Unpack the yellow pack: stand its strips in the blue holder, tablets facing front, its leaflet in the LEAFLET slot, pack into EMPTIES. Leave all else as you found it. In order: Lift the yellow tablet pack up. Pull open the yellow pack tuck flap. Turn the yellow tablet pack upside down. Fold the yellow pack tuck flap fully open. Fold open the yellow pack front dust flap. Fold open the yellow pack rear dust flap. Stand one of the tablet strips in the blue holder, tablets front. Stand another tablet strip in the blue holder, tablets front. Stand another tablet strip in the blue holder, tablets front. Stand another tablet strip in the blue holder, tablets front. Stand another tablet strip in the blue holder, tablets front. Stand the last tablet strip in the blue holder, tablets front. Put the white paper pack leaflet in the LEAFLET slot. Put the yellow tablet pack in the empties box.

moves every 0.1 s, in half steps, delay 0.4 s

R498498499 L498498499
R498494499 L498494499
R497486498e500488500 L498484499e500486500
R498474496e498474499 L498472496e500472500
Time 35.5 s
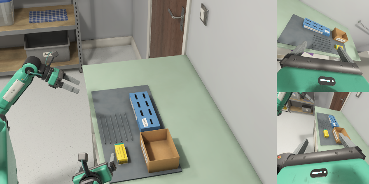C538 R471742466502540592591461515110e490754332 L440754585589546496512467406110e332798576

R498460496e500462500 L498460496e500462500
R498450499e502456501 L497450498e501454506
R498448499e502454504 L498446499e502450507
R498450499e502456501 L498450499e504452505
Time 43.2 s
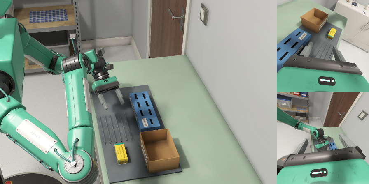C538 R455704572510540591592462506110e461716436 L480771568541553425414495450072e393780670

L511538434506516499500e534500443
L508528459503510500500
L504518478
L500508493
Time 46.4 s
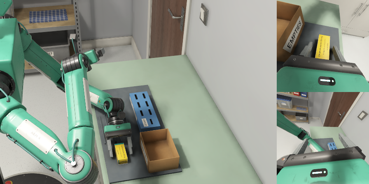C538 R455704572510540591592462506110e461716436 L488795522517557420402500479071e416781634

L499498502500500500495
L499498502500500500504
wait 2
R497498500500500500460 L499486502
R497498500500500500460 L499474502
R496498502500500500460 L496454505
R496498502500500500471 L495436514498498499500
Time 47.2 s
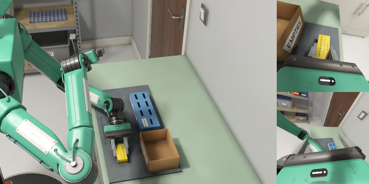C538 R455704572510540591592462506110e461716436 L488795522517557420402500479039e416781634

L491424533498496499500e505490524
L485422554498492499500
L480422575498490499500
L477420592497490500500
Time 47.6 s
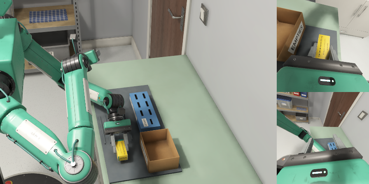C538 R455704571510540591592462506061e461716436 L487788522517557420402500479039e417780635

R498500503 L475420601497492500500
L474422603498492499500
L474422605497490498500e475482574
L473420607496490499500e472480571
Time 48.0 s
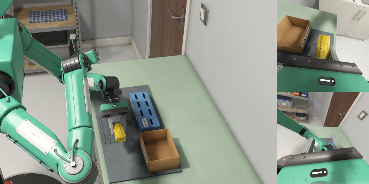C538 R455704571510540591592462506060e461716436 L485774533522556421404501474039e417778643

L472420606497490500500
L473420604498490499500
R499500504499498502500 L474422605498490499500
R504504511495496506500 L474422605497490500500
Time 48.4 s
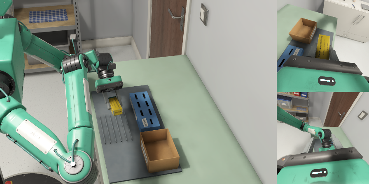C538 R455704572510540591592462506060e461716436 L480755558529555421406501466039e412774660

R515514526489488519500 L474422605496490499500
R531526543482480534500 L476426604497490498500e460462560
R547536564477474545500 L477440595498492499500e459468552
R557544577472468551500 L481456583497492500500
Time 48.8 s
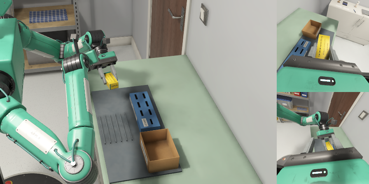C538 R456704572509541591593463508060e461716436 L475739581536554423409501458039e406767676

R561544580471466553500 L485476561497494500500
R554540572472468551500 L489490539498496499500
R539528551479476542500 L493498517
R525516531486484529500 L496498505
